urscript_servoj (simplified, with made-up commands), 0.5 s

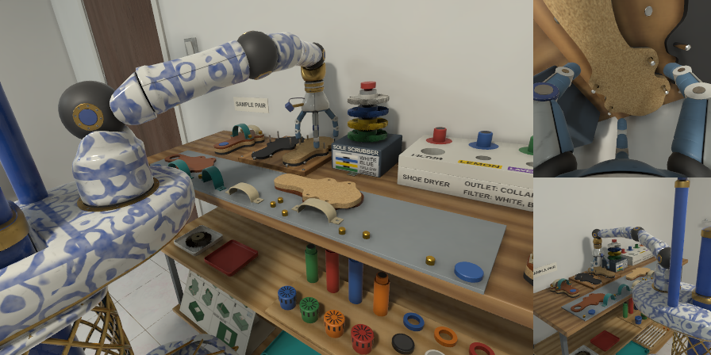R joints -149 -77 -109 53 -69 83 -15, 678 -76 63, 0 -1 -100, 84 54 0, 125, tips 0 -71 147, 61 35 147, -61 35 146. Torso joints 541. Base. Camera -159 -640 370, 66 64 -40, 66 -74 -10
servoj([-2.5943, -1.3500, -1.9103, 0.9283, -1.1966, 1.4433, -0.2564])
rq_move(30)
set_thumb([0.000, -0.071, 0.147])
set_index([0.061, 0.035, 0.147])
set_middle([-0.061, 0.035, 0.146])
set_torso([0.541])
set_base([0.000, 0.000, 0.0000])

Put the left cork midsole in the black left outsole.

servoj([-2.2823, -1.1627, -1.8551, 1.5746, -1.1507, 1.3146, 0.1563])
set_index([0.061, 0.036, 0.146])
